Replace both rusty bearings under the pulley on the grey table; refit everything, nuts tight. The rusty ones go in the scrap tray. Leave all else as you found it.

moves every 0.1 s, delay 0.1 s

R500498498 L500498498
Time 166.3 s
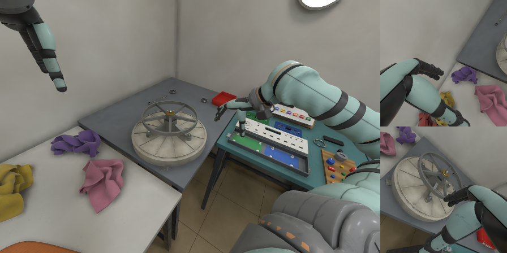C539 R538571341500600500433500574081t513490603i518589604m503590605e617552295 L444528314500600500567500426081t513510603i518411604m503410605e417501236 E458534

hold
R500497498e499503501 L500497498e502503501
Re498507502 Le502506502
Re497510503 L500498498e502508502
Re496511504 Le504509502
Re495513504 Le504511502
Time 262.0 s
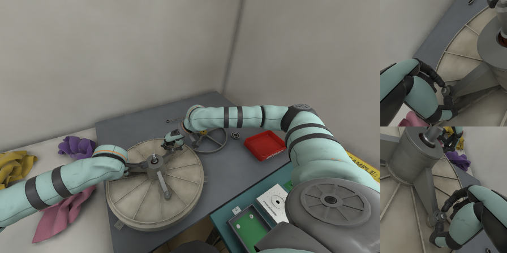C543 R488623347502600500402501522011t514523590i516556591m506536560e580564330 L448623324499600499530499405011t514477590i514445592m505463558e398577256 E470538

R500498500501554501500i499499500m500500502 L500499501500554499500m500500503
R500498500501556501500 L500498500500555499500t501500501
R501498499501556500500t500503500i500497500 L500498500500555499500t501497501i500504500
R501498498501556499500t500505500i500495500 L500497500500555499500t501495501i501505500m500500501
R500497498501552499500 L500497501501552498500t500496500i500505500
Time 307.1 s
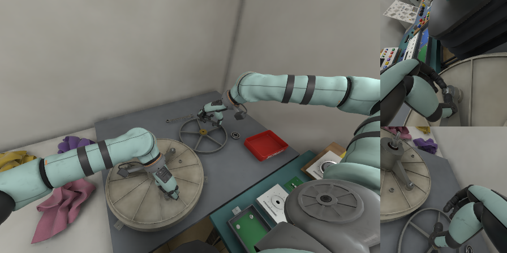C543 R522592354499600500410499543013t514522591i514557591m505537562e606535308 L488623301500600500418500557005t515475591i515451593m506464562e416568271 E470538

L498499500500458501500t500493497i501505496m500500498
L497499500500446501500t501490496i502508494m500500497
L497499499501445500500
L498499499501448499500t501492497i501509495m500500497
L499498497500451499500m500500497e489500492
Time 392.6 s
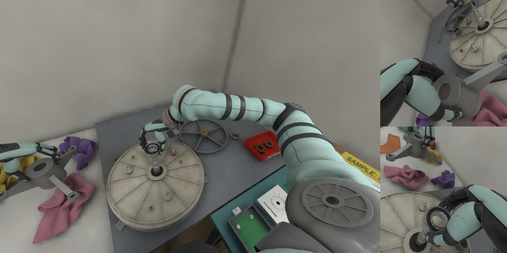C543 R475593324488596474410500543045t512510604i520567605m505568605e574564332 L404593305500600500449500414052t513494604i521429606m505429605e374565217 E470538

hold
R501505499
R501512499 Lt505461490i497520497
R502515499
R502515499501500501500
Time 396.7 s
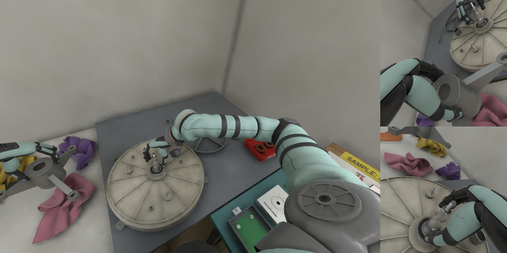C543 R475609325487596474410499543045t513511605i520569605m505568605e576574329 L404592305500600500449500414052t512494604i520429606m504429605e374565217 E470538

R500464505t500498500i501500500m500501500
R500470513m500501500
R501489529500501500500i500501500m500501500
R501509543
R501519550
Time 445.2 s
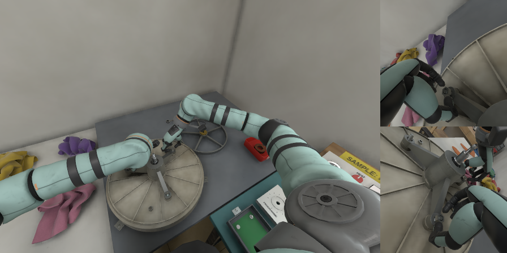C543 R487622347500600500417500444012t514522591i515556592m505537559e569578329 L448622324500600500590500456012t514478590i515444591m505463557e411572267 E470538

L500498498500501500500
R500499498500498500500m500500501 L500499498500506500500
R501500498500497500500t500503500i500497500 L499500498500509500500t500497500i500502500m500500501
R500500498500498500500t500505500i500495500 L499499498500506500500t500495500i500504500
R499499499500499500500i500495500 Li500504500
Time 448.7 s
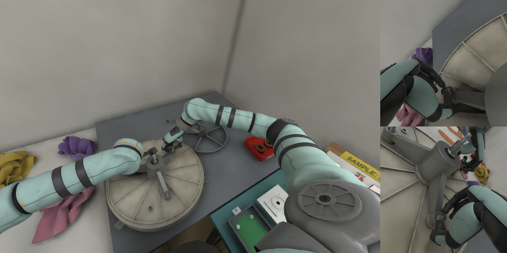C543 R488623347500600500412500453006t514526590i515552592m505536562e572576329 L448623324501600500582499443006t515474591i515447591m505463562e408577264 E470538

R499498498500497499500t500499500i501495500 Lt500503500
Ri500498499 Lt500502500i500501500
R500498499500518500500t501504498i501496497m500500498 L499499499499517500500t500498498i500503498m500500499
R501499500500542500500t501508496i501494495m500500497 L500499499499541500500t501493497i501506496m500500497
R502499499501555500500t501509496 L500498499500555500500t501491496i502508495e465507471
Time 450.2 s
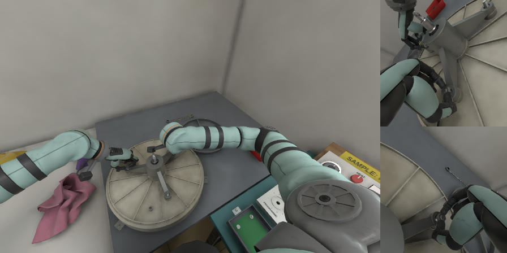C543 R489623347500600500499500600004t513527590i516550592m506537556e564585328 L448623325500600500412500453004t515474590i515450592m506463557e393573252 E470538

R500498499500466500500t500496501i500503499 L500499498500465501500t499504500i499497500
R500499499500451500500t500496500i500503500 L500499498500450501500i500496499e489492490
R500498499500446500500t500498500i499504500m500500502 L501498498500447499500t500501500
R499498500500445500500t501500500m500500504 L500498498500446499500i499498500m500500502
R499499500499444501500i498502500m500500504 L499498499500444500500m500500503
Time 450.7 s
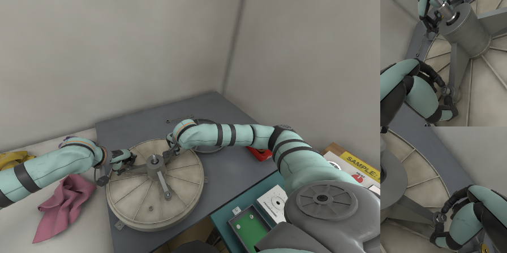C543 R488623347501600500442501581010t513522590i516554591m506537557e576580327 L448623325500600499455499410011t514478590i515446591m506463557e389571249 E470538

R499498500499442501500m500500503 L499499500500442501500m500500504
R499497501500442501500 L499499499501441501500i500499500
R499498500499442501500t501504500i500497500m500500501e482503507 L499498498501441501500t500497500i500504500m500500502
R498498498499442501500t501505500i501496500 L500498497500442501500t501496500
R497497498499448501500i501496500 L501498497499449502500i501505500
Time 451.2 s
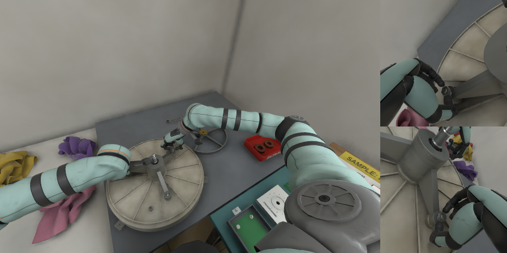C543 R488623347501600501401501485010t514524590i515555591m506536562e578574328 L448623325501600500560500420010t514476590i514445591m506463562e402576259 E470538

R498497498499471501500t500501500i500496500 L501497498500472502500t500499500i500505500
R499497497500492500500t500497500i500496501 L500498498500492501500t500503500i501505500
Ri500496501 Lt500502500i500501500
R500498498500507500500t500502499i500499499 L499498498499507500500t500498499i500503498m500500499
R501499500500529499500t501506497i501496496m500500498 L500499499499529500500t500493498i501506496m500500497e482510485
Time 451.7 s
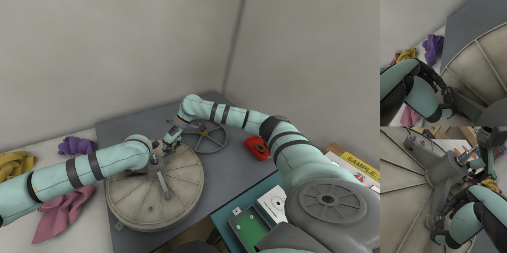C543 R487623346499600500419500441006t515524591i515549592m506536562e570575330 L448623324500600501590500456006t515476590i515451592m506463562e411573266 E470538

R502499500501549499500t501510496i502493495m500500497 L500499499500549500500t501491496i502508495
R501498499501556500500t501508497 L500498499501556500500t501493497m500500497
R501498498501556501500t501507498i502491496m500500497e518497493 L500498499500556500500t501492497i501509496m500500497
R501498498501556501500t501508497i501491496 L500499500500556499500i501509496
R501498498501556501500m500500497 L500499499500556499500m500500497
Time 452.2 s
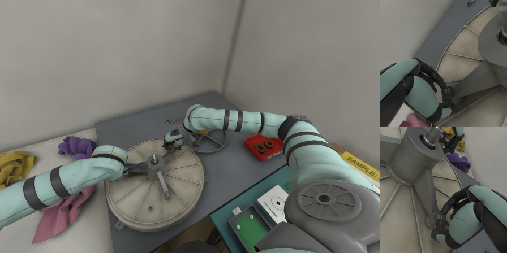C543 R488623347501600500402501521002t514528590i517549591m506536559e582572327 L448623325499600499527500404003t515473590i515451591m506463558e397576254 E470538

R500498498501556501500 L500499499500556499500
R500497499501557501500t501506497i500493496 L501499499500556499500t501494497i502507496
R501497498501556500500t500502499i500497499m500500501 L500499499500555499500t500498499i500503499m500500501
R501497498502555500500t500500499i501500500 L500498500500553499500t500501500i499500500
R500497498502537499500t500499500i501501500 L501498499501536498500t500502500i499499500
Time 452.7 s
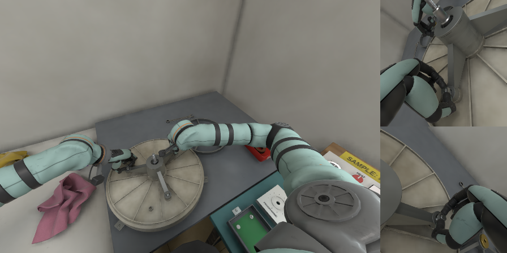C543 R489623347500600499471501596002t514528590i516549591m506536556e571581328 L448623325499600499428499430003t514473589i516451592m506463555e390571250 E470538

R499497498502514499500t500498500i501502500 L501498499500515498500t500502500i500498499
Rt500498500i500502499 L501498499t500503500i500498499
R500498499t500496500i500504500 L501498498500500500500t499505501i499496500
Ri500503500 Lt499503500m500500501
R500498499500498500500t500499500i499503500m500500502 L500499499500498500500t500500501i500496500m500500503
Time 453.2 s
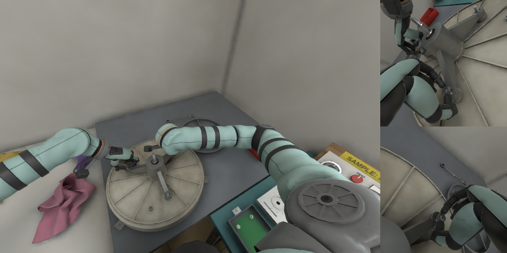C543 R489623347500600501504499600008t514524590i517552591m506536557e562583329 L449623325500600500409500458009t514477590i515448591m506463556e393573253 E470538

R500499499499481500500i498502500m500500504 L499499499500480500500i500498500m500500504
R500500499499459500500t501500500m500500504 L498499499500458501500m500500504
R500498499500448500500 L500498497500449500500e491494491
R500497500500446501500m500500502 L502498497500447499500m500500502e500512495
R500498500500445501500 L501499499500446500500
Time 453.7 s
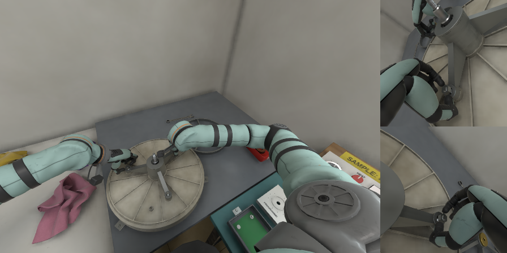C543 R488623347501600500454501589011t514523590i515555592m506536561e574580327 L448623325499600500443499418011t514477591i515444592m506463561e389570249 E470538

R499499500500444501500 L499499500500445500500
R499499501500444501500 L498498499501444500500
R499498501500445501500 L499498498501444501500
R499497499499444501500t500504500i500496500 L500499498500443501500t500496500i500504500
R498497498499443501500i500495500 L500499498499442501500t500495500i500505500
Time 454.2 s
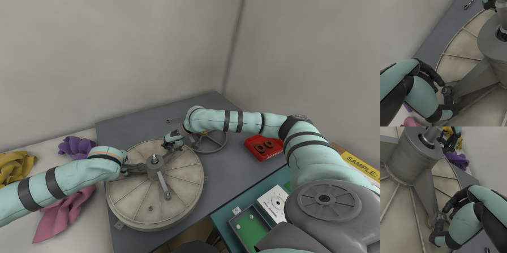C543 R488623347501600501400501504011t514523590i515555592m506536562e580571328 L448623324501600500543500410011t514477591i515444592m506463562e398576256 E470538

R498497498499451501500t500504500i500495500 L501498498499451502500i500505500
R498497498500473500500i500495500 L500498498500474502500t500502500i501505500
R499498498t500497500i501495500 Li501505500
Rt500499500i500498499 Lt500500499i500502499
R500498498500509500500t501504498i501496497m500500498 L500498498499509500500t501494497i501504497m500500498
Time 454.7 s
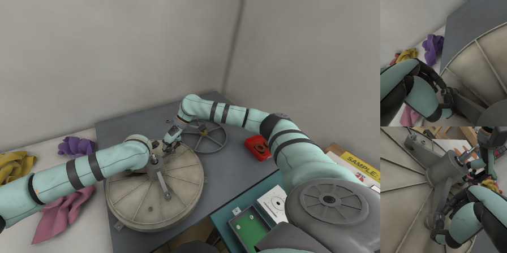C543 R487623347499600500419500441005t514526590i515549592m506536562e569573330 L448623324500600501590500456006t514476591i515451592m506463562e411575266 E470538

R501499500500532500500t501506497i501495496m500500497 L501499499499532500500t501493497i501505496m500500497
R502499500500551500500 L500499499500550500500e468510473
R502498499501557500500t500505498i501494497m500500497e526491492 L500498499501556500500t501494498i501507497m500500497
R501498498501556500500t500506498 L500498499500557500500t500493497
R501498498500555501500i501493496m500500497 L500498499500556499500t501492497i502509496m500500497
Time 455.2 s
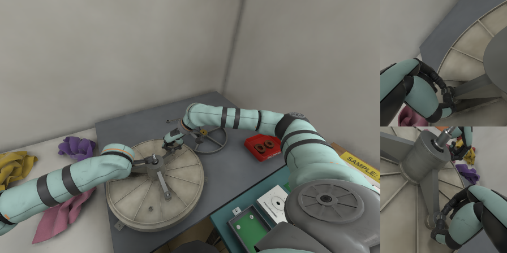C543 R488623347501600500400501502003t515527589i515549591m506536559e580571328 L448623325499600500545500411003t515473590i515451591m506463559e400578256 E470538

R501498498501556501500t502508497i502491496 L501498499500556499500
R501497498501557501500m500500497 L501498499500556499500t501492496m500500497
R501497498502557501500t501506498i501493497 L501498499500556498500t500494498i500507497
R500497498502556500500t500502499i500498499m500500501 L500498499500555498500t500498499i499502499m500500501
R500497498501553500500t500499500i500501500 L500498499500552499500t501501500i500499500
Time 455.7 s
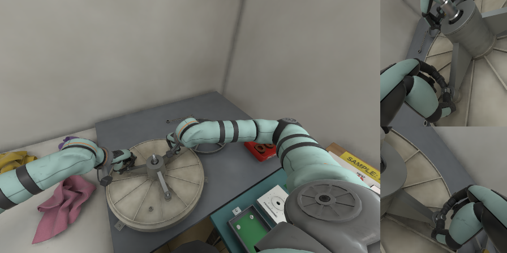C543 R489623347500600499453501589002t514527590i516548591m506536555e575577328 L448623325499600499443499418002t514472590i517452591m506463555e390572249 E470538

R500497498502534500500i500501499 L501497499500534499500t501502500i501499500
R499497498502510499500t500498500i500502499 L501498499500510498500t500502500i500499500
R500498499500481499500t499497500i499502499 L500499499500481500500t500502500i500498500
R500499499500457500500t500496500i499503500 L499499498499457501500t499504501i500496499e487491489
R500498499500448500500t500498500i499504500m500500501 L501498497500448500500t499503500e492500490
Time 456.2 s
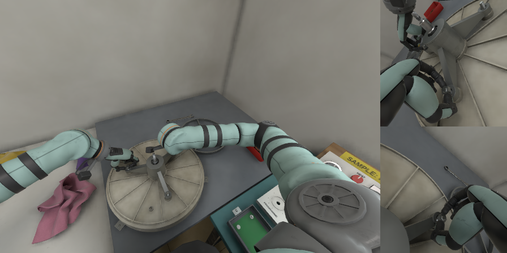C543 R489623347500600499490501599006t514525590i516551591m506536557e566581329 L449623325500600500417500445006t515475590i516449592m506463557e392572251 E470538

R500498500500446500500m500500503 L501498498501447499500t500501500e501514495
R499498500500445501500m500500504 L499498499501446500500i499498500m500500503
R499498500500444501500i500501501m500500504 L498499499500445500500m500500504
R499498501500444501500t501500501 L499499499500444500500i499499500m500500504
R499498501499445501500 L500499499500443501500i499499500
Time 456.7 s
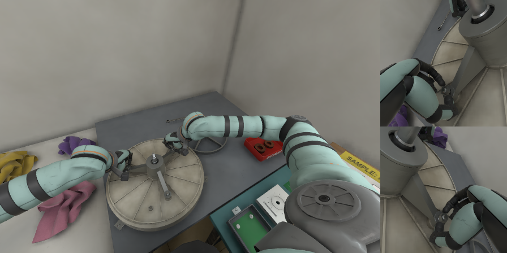C543 R488623347501600500409501542010t514523590i515555591m506536561e581571327 L448623325500600500503500400011t515477590i516445591m506464559e393576251 E470538

R498497500499444501500t501504500i500495500 L500498498500443502500t500495500i500504500m499500502
R498497498499442501500t500505500 L500498497500443502500
R498497498499453502500i500495500 L500498498500454501500i500504500m500500501
R498497498500477501500i501495500 L500498498500477501500t500502500i500504501
Rt500498499i500499499 Li500504501
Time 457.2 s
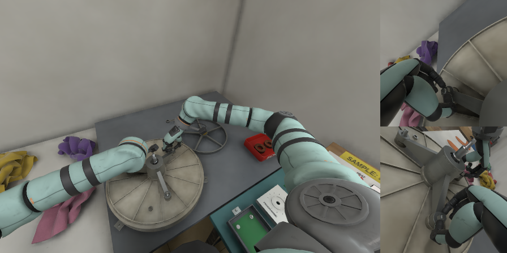C543 R487623347499600500416499445005t514526591i515551592m506536562e571572331 L448623324501600501587500451005t515474591i515448591m505464562e410578264 E470538

Rt501502498i501496497m500500499 L500498498499499501500i501505500
R500498499500511500500t501506497i501494496m500500497 L500499498499511500500i501506500
R501499500500534500500t501508496i502493496 L500499499500534500500t500497499i500503498
R501499500501551499500t501508497i502492497m500500497 L500499499500551500500t501493498i501506496m500500498e468507474
R502498499501555500500m500500497 L501499499500555500500t501490496i502508494m500500497
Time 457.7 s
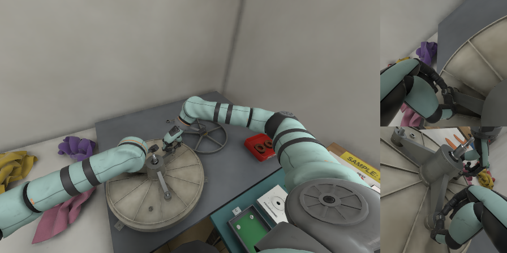C543 R487623347500600500407500462003t515527590i516549591m506536559e575571330 L448623324500600500577500436005t515476590i515452593m505464562e408580261 E470538

R502498497500554501500t501508497i501491496e515498494 L501498499501555499500
R501498497500553501500t501508497m500500497e505517493 L501498499501554499500t500492497i501510495m500500497
R501498498501553501500t502509496i500491495 L501498499500554500500t501492497
R501498498501555501500 L500498499500555499500m500500497
R501498498501556500500t502507497i500492496m500500499 L500498499500556499500t501494497i502508496
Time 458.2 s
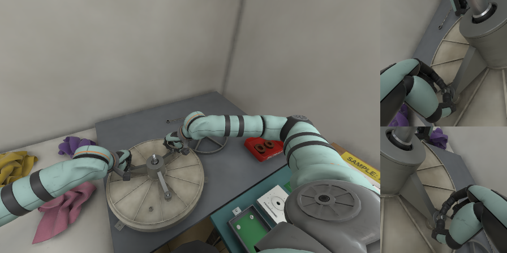C543 R488623347501600499420501559002t514528590i517548591m506536555e581573327 L448624325499600499484499401002t514473590i515452592m506463558e392577249 E470538

R501498498501558500500t500502499i500497499 L500498499501556499500t500498499i500503499m500500501
R500497498502556500500t499499500i501500500m500500501 L500498499501555498500t500501500i500500499
R499497498502535499500t499499500i500501500 L501497499501536498500t500501500i500499500
R499498498502510499500t500498500i501502500 L501498499500511499500t500502500i500499499
R500498499501481500500t500497500 L499498499500480500500t499503500i499498499
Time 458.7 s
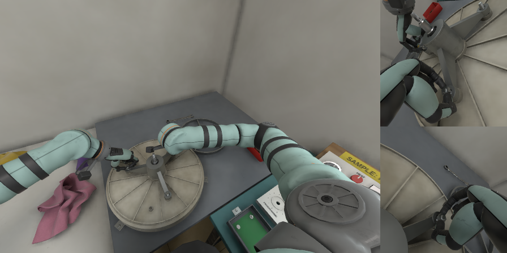C543 R489623347500600499501501600004t513526590i517549592m506536555e564582329 L449623325500600500411500455005t515474590i515451592m506463558e394574252 E470538

R501499499500456500500t500495501i500505500m500500501 L499499498500455500500t499505500i499495499e486493488
R500498499500445500500t500497500i498505499m500500503 L500499497500445500500t500503500i499493500m500500502
R499498500500443500500t501500500i498504500m500500505 L501498498500444500500t501500500m500500503
R499498500500443500500t501501500i498502500m500500505 L500498499500444500500i500498500m500500503e510511506
R499498500500443501500 L499499499501444500500t500499500
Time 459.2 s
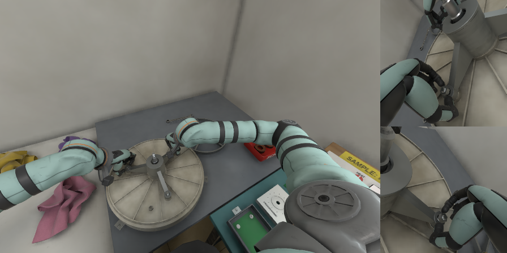C543 R488623347501600500433501574011t514522590i516555591m506536558e578576327 L448623325499600499466499406012t514478590i514444592m506464560e390572250 E470538

R499498501499444501500 L499498499501444500500i500501500
R499498501499445501500t500501500i499499500m500500501 L499498499500444501500m500500501
R498497500499444501500t500505500i500495500 L499499498500443501500t500495500i500505500
R498497498499442501500 L500499497500442501500e539496531
R498497497500457502500i500495500 L501498498499458502500i500505500
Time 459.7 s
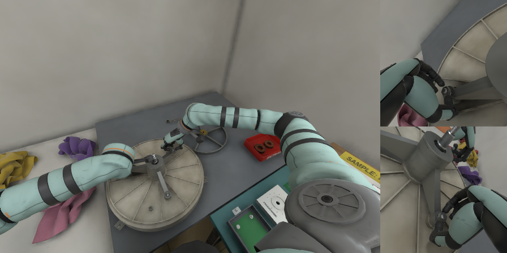C543 R488624347501600500403501476008t514524591i515554592m506536562e577571329 L448624324501600500567499426010t514476590i514445592m506464562e404578260 E470538

R499497498500481501500t500497500i501495500 L500497499499482502500t500503500i501505500
Ri501495500 Li501505500
Rt500500499i500498499 Li501505500
Rt501505498i501496497m500500498 L500499497500500500500t500500499i500501499
Rt501509496i501494495m500500497 L501499498t500495498i500503497m500500499
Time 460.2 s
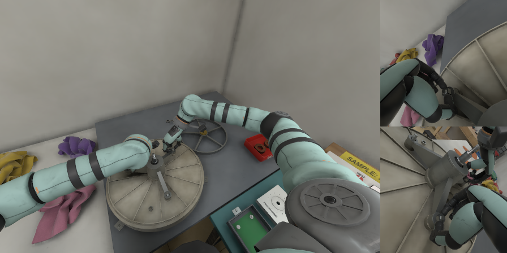C543 R487623347499600500419499441006t514524591i515549592m506536562e570572331 L448623324500600500590500456007t514477590i516452592m506464562e412574266 E470538

Rt501507497i501494496 Lt501492497i501506495m500500497
R501499500t501507497i502492496m500500497 Lt501492497i502508495
Lm500500497
R501499499m500500497 Lt501492498i502509496m500500497
Rt500507497i500490495 Lt501492497
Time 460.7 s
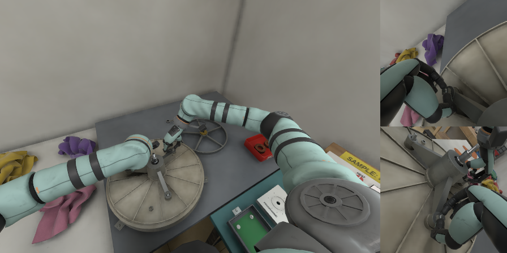C543 R488623347499600500419500441003t515527589i517549592m506536558e570572331 L448623324500600500590500456003t515474589i516452591m506463559e412574266 E470538

Rm500500497 Lm500500497
R501499499500506500500 L501499499500505500500i499509495
R501500500500527500500m500500498 L501499500500527500500
R502500501501548499500 L500499500500548500500m500500498
R502499500501555500500e527491492 L500499499500555500500
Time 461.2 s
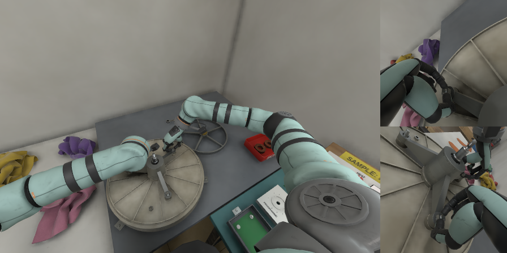C543 R488623347500600500410500457002t515528589i515548592m506536554e574572330 L448623324500600500580500441003t514473590i516452592m506463555e409577263 E470538

R502498499500554501500i502492496m500501499 L500499499500554500500
R502499499500553501500 L501499499500554499500m500499499
R502499499501553501500 L501499499501554499500e475488479
R502498498501554501500 L501499499501554499500
R502498498501556501500i501491495 L500499499500556500500t501493497
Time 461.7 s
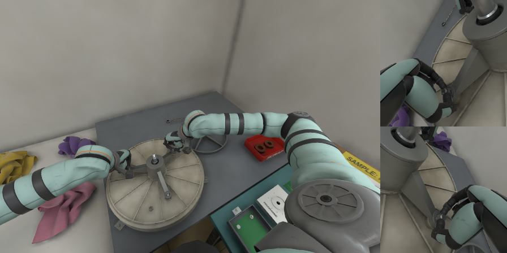C543 R489623347501600500416501554003t514528589i517548591m506537553e581570328 L448623325500600499490499400004t515473590i515452592m506463553e392575250 E470538

R501498498501556500500t500503499i500496498 L500499499501556499500t501497499i501504498
R501498498501556500500t500499500i499500500 L500498500501555499500t500501500i500500501
R500498498502543500500i500501500 L500498499501543499500t500502500i500499500
R500498499502520499500t500498500i500502500 L501498499501520498500t500502500i500498500
R500498499501492499500t500498500i500502500 L500499499500492499500t500503500i500498499
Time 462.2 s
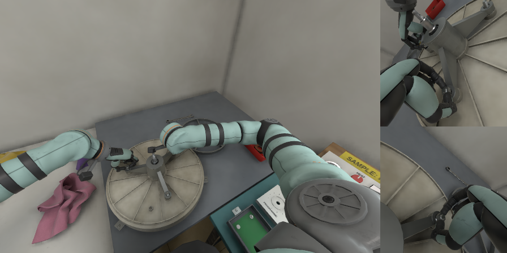C543 R489623347500600500499500600004t514526590i516549592m506537553e564579330 L449623325500600500412500453005t515474590i515450593m506462553e393572252 E470538

R500499499500465500500t500497501i500503500 L499499499500465501500t499504501i499497500e489493490
R500499499500451500500t500496500i500504500 L500498498500450501500i499494500m500501504
R500498499500446500500t500498500i499505500m500499503 L501498497500447500500t500500501i499494500m500500505e497509493
R499498500500445501500t501500500i498503500m500499506 L500498498500447499500t500499500i500497500m500500505
R499498500499446501500t500501500m500499506 L499498500501446500500m500500505
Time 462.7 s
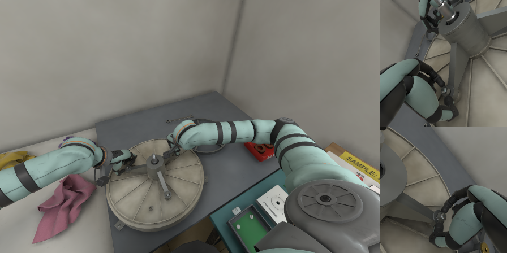C543 R489624347501600500442501582011t514522590i516554592m506537554e577575328 L448624325499600499455499411012t514478591i514444592m506463556e389572249 E470538

R499498500499447501500i499501500m500500505 L499499500501447501500
R498498500499447501500 L499499498500446501500m500500503
R498498500500447501500t500501501i500498500m499501503 L500498498500446501500t500499500i500502500
R498497499500445501500t500505500i500495500 L500498498500445501500t500495500i500505500
R498497498499444501500i500495500 L500499497500444501500i500505500
